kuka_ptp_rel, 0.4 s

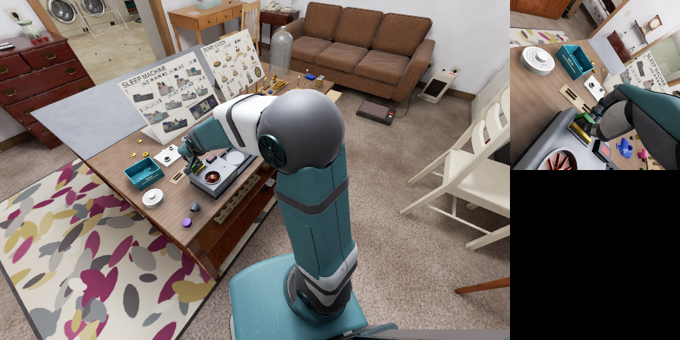R joints -28 17 114 10 -16, 539 266 96, 13 -12 -98, 75 66 2, 5, tips 15 36 124, 21 56 125, 5 57 125. Torso joints 485. Base. Head -13 51. Camera 15 156 652, 62 -14 -77, -23 -97 0

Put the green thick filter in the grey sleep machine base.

PTP_REL {A1 0.01, A2 0.07, A3 0.30, A4 -0.36, A5 -0.01}
GRIP(0.0)
